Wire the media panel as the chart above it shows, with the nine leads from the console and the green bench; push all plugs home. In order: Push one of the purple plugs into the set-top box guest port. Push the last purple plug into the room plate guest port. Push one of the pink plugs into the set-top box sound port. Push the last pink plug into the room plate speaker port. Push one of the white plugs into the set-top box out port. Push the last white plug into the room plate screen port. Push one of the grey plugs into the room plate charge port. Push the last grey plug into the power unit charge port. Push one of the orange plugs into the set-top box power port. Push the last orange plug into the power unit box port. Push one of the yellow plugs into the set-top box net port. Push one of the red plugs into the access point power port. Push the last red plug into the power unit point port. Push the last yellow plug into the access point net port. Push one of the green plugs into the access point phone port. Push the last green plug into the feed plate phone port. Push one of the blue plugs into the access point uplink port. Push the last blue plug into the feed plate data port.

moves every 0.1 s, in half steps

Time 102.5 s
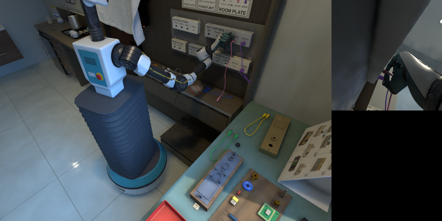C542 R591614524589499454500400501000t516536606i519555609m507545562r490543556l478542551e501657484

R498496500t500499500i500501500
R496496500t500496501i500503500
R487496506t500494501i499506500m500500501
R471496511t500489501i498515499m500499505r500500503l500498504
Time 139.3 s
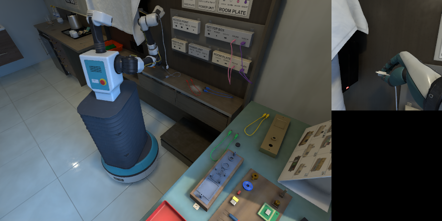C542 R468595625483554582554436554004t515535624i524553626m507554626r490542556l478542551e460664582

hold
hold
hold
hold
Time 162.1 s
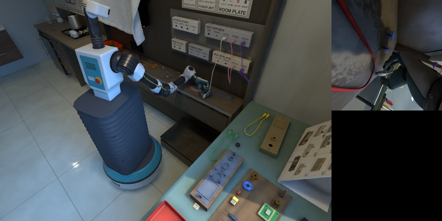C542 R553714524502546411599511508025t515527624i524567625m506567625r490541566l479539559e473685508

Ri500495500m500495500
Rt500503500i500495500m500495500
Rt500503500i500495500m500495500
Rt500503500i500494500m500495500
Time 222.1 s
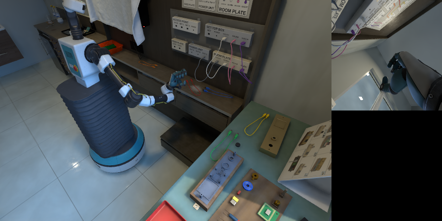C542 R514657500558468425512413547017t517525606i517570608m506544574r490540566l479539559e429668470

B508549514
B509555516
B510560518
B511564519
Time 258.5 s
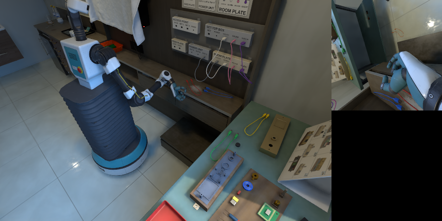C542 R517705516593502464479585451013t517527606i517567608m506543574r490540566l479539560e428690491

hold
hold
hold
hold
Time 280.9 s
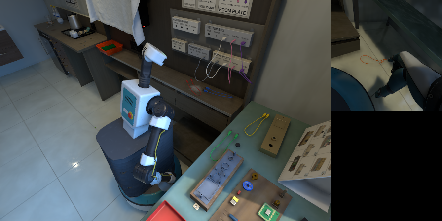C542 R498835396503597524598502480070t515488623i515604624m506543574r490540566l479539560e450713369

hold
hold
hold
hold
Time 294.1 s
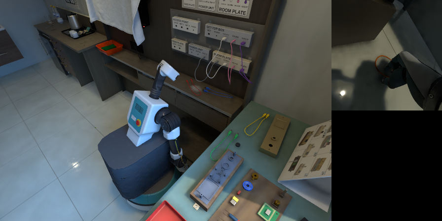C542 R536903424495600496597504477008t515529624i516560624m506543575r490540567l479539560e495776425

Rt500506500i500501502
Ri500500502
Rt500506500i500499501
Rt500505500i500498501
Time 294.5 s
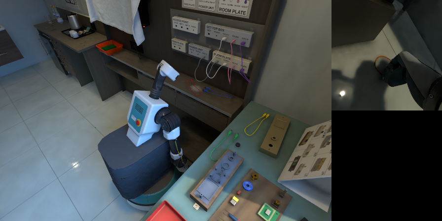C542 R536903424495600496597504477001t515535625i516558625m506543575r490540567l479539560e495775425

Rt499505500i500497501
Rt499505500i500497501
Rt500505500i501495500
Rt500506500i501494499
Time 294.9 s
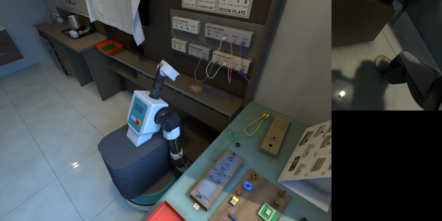C542 R537903424495600496597504477000t515540625i516554626m506543575r490540567l479539560e495775425

Rt500506500i501494499
Rt500506499i501493498
Rt501504498i501495498r500500499
Rt501508497i502490497m500500498r500500498l500501498
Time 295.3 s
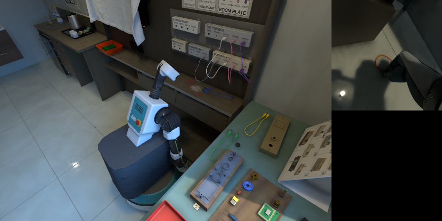C542 R537903424495600496597504477000t515543625i516553626m506543574r490540566l479539560e496775425

Rt501512495i502486495m500500497r500500497l501500497
Rt502513495i503485495m500500497r500500497l501500497
Rm500500497r500500497l501501497
Rm500500497r500500497l501501497
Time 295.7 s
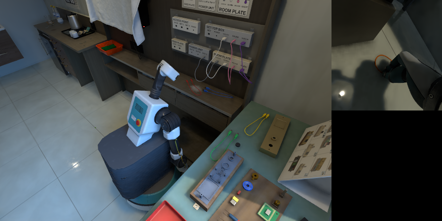C542 R537903423495600495597504477000t515544624i518553626m506543571r490540563l479539556e496775425

Rm500500497r500500497
R487504510m500500497r500500497l500500498
Rm501500497l500500498
Rm501500497r500501497l500500498
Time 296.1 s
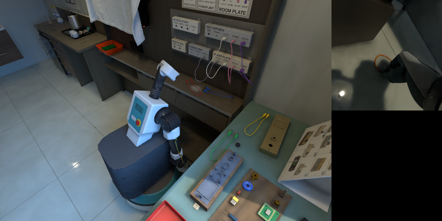C542 R537903423495600495597504477000t516544624i518553626m506543567r490540559l479540553e496775425

R487502510m500500497l500501498
R489498509
R489494507t501512496m500501498r500501499
R493490505l500501499
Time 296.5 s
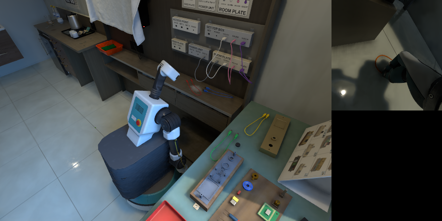C542 R535902424494600496597505477000t515543624i519552626m506544564r490541557l479541552e494775423

R500488500500500500500m500501499r499501499
R502486498r499501499
R500486498i500487495r499501499
R500486498r500501499
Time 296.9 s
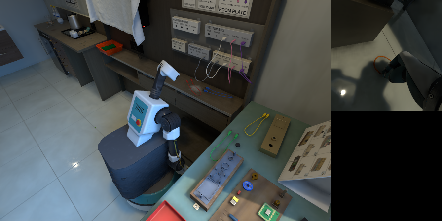C542 R536900424494600496597505477000t514543625i519551626m506545563r490542556l478542551e491775418

R502488500t502505498i499494498r500501500
R500490498i499494498m500499503r500499503l501499503
Rt502507498i499493498m500499505r500499504l501499504
R500494500m500500503r500499502l500499502
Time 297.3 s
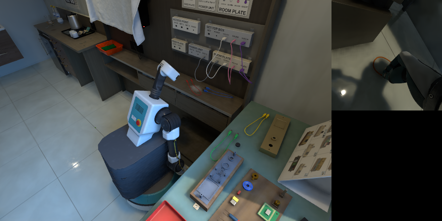C542 R536899424494600496597505477000t513542625i516552626m506544567r490542559l479541554e490774416

Rt502505499i501496499m500500502r500500501l500499501
Rt502504499m500500502r500499502l500499501
Ri501496499l501500502
Rt502503499m500500502r500500502l501500502
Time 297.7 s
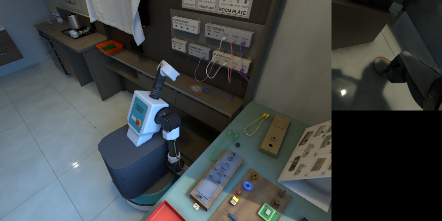C542 R536899424494600496597505477000t513542625i517553626m506544569r490541561l479540555e490774416

Rm500500502r500500502
Rt502503498l500500501
hold
hold
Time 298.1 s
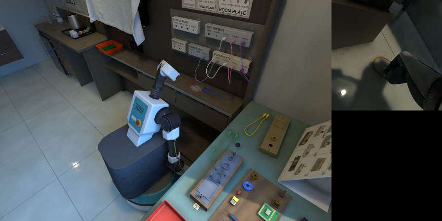C542 R536899424494600496597505477000t514541624i517552626m506544571r490541563l478540557e490774416

Rt501505498i501496498m500500499r500500499
Rt501502499i500498499m500499500r500500499
Rt501495500i499505500m500500502r500500502l500500501
Rt501489500i499510500m500500504r500499503l501499503
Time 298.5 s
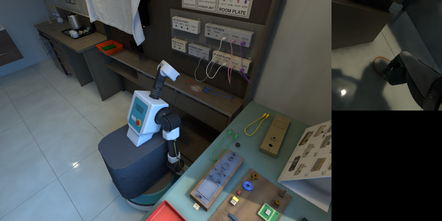C542 R536899424494600496597505477000t514539624i517554626m506543571r490541563l478540557e490774416

Ri499510500r500499503
Rr500500502l500500502
hold
R498498500i499501500
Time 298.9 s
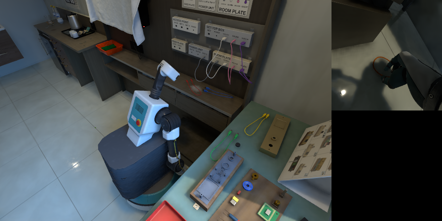C542 R536899424494600496597505477007t515531624i516563626m506544574r490540566l478539560e490774416

R498502500
R498504500t500501501
R498504502
R498504502
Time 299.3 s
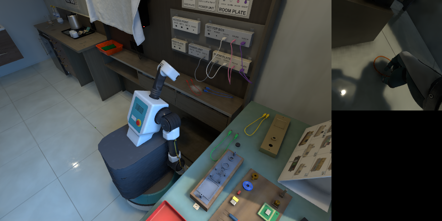C542 R536900424494600496597505477007t515531624i515563626m506544574r490540566l478539560e491775418

R498506502
R498506500
R498504502
R498504500
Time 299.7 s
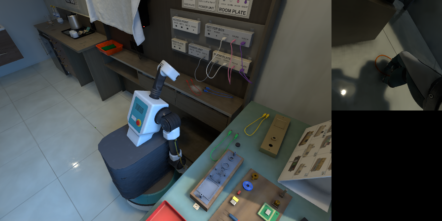C542 R535902424494600496597505477006t515532625i515563626m506544574r490540566l478539560e493775422

R500502502
hold
R496500502
Ri500502501
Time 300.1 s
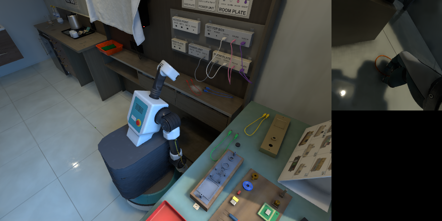C542 R535903424494600496597505477005t515532625i515561625m506544574r490540566l478539560e494775424

hold
hold
R494500503t500506500i500498501
hold
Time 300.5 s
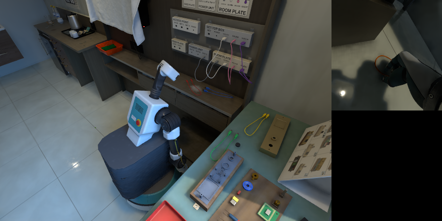C542 R536903424495600496597504477004t515533625i516560625m506544574r490540566l478539560e494775424

Rt500506500i500497501
Rt501506499i501496500
Rt500505500i501495500
Rt500502500i501495500
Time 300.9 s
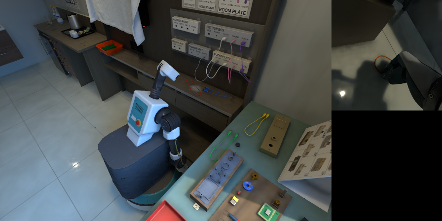C542 R536902424495600496597504477000t515541625i516557627m506544574r490540566l478539560e494775423

Rt500505499i501492498m500500499r500500499l501500499
Rt501510497i502487496m500500497r500500497l501500497
Rt501512495i503484494
Rt501510496m500500497r500500497l501500497
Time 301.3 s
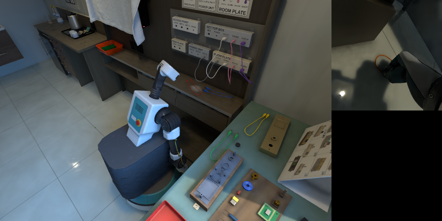C542 R536902424495600496597504477000t515546623i516556627m506544571r490540563l479539557e494775424

Rm500500497r500500497l500500498
Rm500500497r500500497l500500498
Rm500500497r500500497l500500498
Rm500500497r500500497l500501498 B497502505
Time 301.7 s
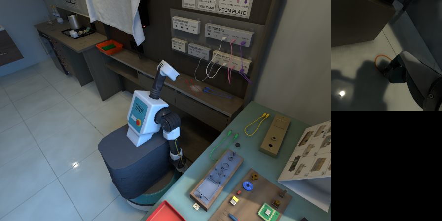C542 R536902424495600495597504477000t515546623i516556626m506544567r490540560l479540554e494775424

Rm500500497l500501498 B491506517
Rt501508497m500500497r500501498l500501498 B484511531
Rm500500497r500501498l500501498 B478516543
Rm500501498 B472520554
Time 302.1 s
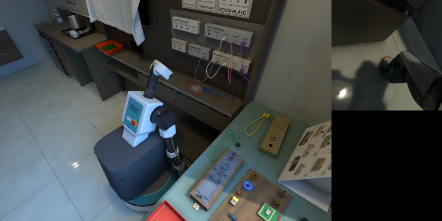C542 R529902434496600495599504487000t515546623i516555626m506544564r490541557l478541552e488775428

Rr500501499l500501499 B467523563
Rm500501499 B463525570
Rr499501499 B461525573
Rr499501499 B461525574
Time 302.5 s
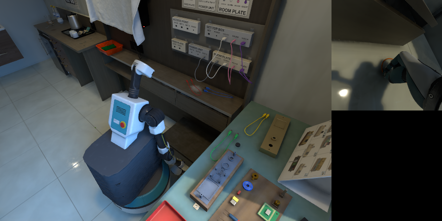C542 R513902450496600494600504505000t515546623i516555626m506545563r490542556l478542551e473775438

B463525571
Rr500501500 B465523566
B469521558
B475517549
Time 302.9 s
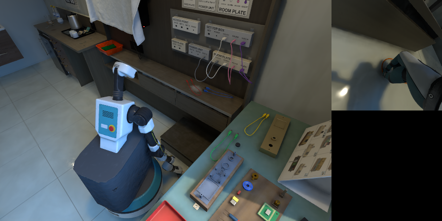C542 R493902464498600493597504525000t515546623i516555626m506545563r490543556l478542551e457775444

B482513537
B489508523
B495504509
hold
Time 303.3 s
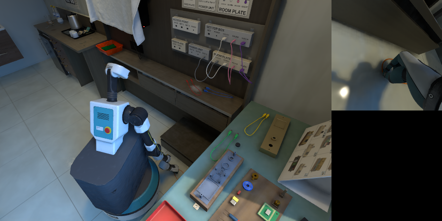C542 R485902468498600493594504533000t515546623i516555626m506545563r490543556l478542551e450775446

hold
hold
hold
R500492500500500500500t501506498i502488496m500500501
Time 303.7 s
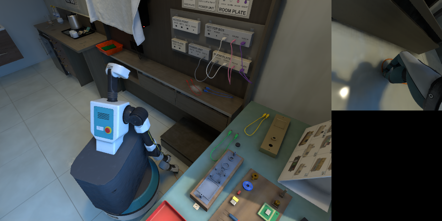C542 R485902468498600493594504533000t515545623i516555626m506545563r490543556l478542551e450775446

R500486500t500496500i500497498m500498503r500499504l500500502
R502480502500496500500t500486501i499508499m500500506r500498508l501497505
R497478506498490500500t500484501i499512500m500499506r500499506l501497507
R493478513498478500500
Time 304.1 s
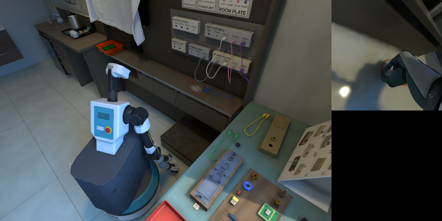C542 R485899469498600492593504537007t515531624i516563625m507544569r490541563l479539557e450775438

R491480523496468502500m500500502r500500502l500500504
R487482530494458505500i499502500m500500502r500500502l500500502
R488484532494454505500m500500502
R487488526496458504500m500500502r500499501
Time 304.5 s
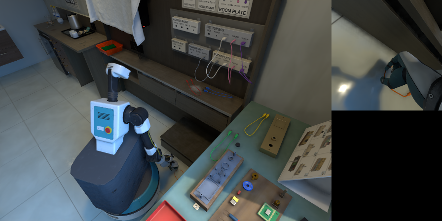C542 R483897474498599488580508559012t515528625i515566626m507544571r490541565l478539560e452773433

R488490521496466504500m500500502r500499501
R493492511498480502500m500500502
R498494504
Rm500500501
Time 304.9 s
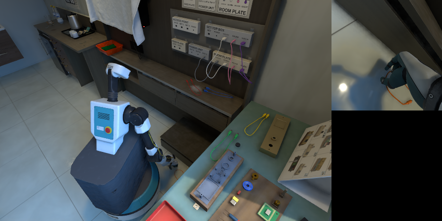C542 R481896477499599487570510571013t515527625i515566626m507544574r490540566l478539560e454773432

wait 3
R500498500
hold
R498498500
hold
hold
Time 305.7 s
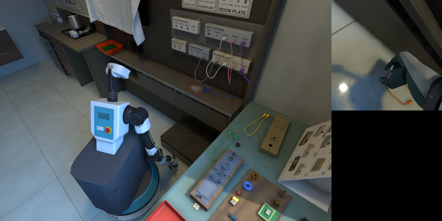C542 R481896477499599487570510571013t515527625i515566626m507544574r490540566l478539560e454773433

hold
B498498501
B494493501
B489485502
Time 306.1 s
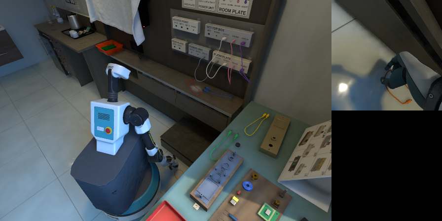C542 R482896476499599487570510571013t515527625i515566626m507544574r490540566l478539560e455773432

B483478503
B478471505
B474465505
B471461506
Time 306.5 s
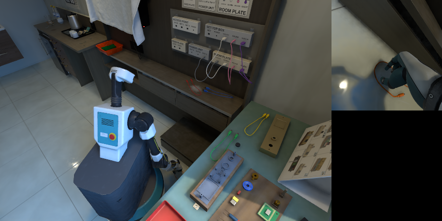C542 R492896463499599487569510572013t515527625i515566626m507544574r490540566l478539560e463773420

B469459506
B468458506
B468459506
B471462506
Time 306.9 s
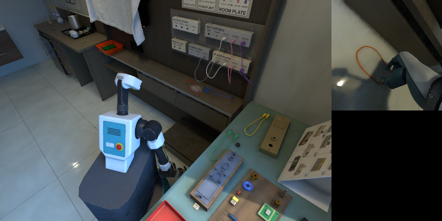C542 R504896447499599487568510573013t515527625i515566626m507544574r490540566l478539560e477773403

B474465505
B478470504
B482477503
B487484502
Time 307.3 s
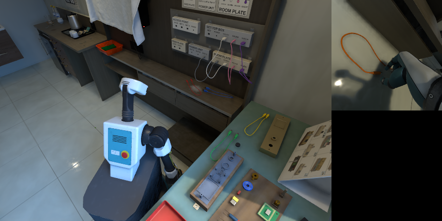C542 R513896436499599487567510574013t515527625i515566626m507544574r490540566l478539560e487773391

B494492501
hold
hold
hold
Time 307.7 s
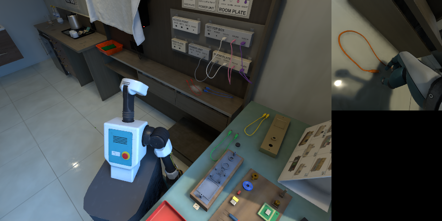C542 R514896435499599487567510574013t515527625i515566626m507544574r490540566l478539560e488773389

hold
hold
R494500503500496498500t500502500i500498500
R489504507500492498500
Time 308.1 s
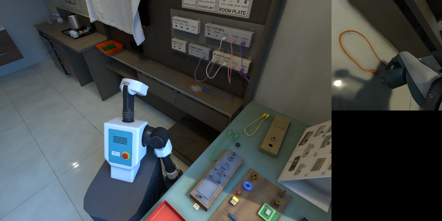C542 R513896435500599487565510575011t515528625i515566626m507544574r490540566l478539560e488773389

R485508512502488498500
R485508512502484496500
R485510512502486496500
R485510510500488496500
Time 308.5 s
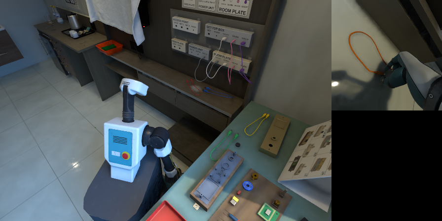C542 R510899437503599488558508581010t515529625i515565626m507544574r490540566l478539560e486774393

R491508505500492498500
R496506502
R498508500
R498508502
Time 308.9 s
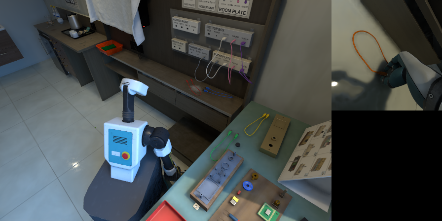C542 R509901438504599488556508583010t515529625i515565626m507544574r490540566l478539560e484775398

R500506500
R502506498
R500506500
R498504498i500501500
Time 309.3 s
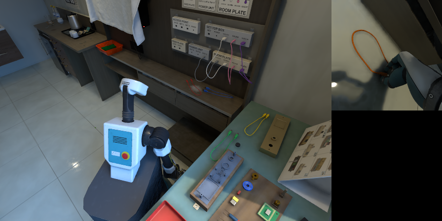C542 R510903439505599488556507583008t515529625i515561625m507544574r490540566l478539560e483776402

R496504496
Ri500504501
Ri499506501
hold
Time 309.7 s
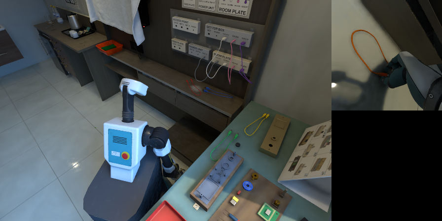C542 R510903439505599489556507583008t515529625i516561624m507544574r490540566l478539560e482776404

Ri499507502
Ri499508503
Rt500502500
Rt500506500i500501502
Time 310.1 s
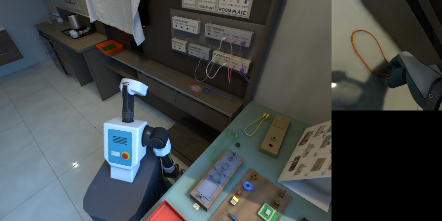C542 R510903439505599489556506583007t515530625i516560625m507544574r490540566l478539560e482776404

R493504493498500500500t500506500i500499501
Rt500506500i500498501
Rt500502500i500498501
R491504491498500502500t500504499i500501500
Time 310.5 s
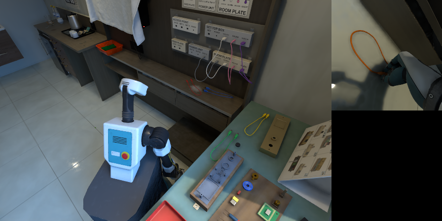C542 R510903439506599489556506583002t515534625i516557625m507544574r490540566l478539560e482776404

Rt501508497i501497498m500500499r500500499l501500498
Rt501512496i501494497m500500497r500500497
Rl501500497
Rm500500497r500500497
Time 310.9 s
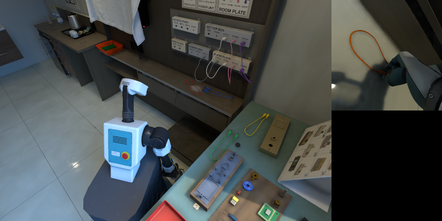C542 R510903439506599489556506583000t516537624i516558624m507544571r490540563l479539557e481776405

Rm500500497r500500497l501500497
R491500489m500500497
R491496489m500500497r500500497l500500498
R493492491496500502500m500500497l500500498
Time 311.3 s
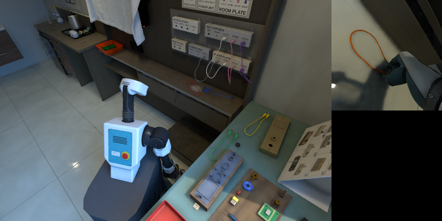C542 R510903439505599489556506583000t516539624i516560625m507544568r490540560l479539555e482776403

R495488494t500506498m500500497r500501497l500500498
R502484500498502502500
R500484500i501491498m500500497l500501499
R502484500
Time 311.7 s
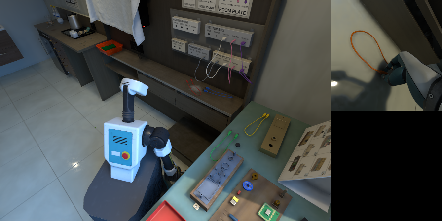C542 R509901438504599487557508582000t516538624i516559625m507544565r490541558l479539553e485775397

R502484498498500500500t500507498m500501498r500501499l500501499
R502486500
R500488500t500509498i501491497l500501499
Rr499501499l500501499
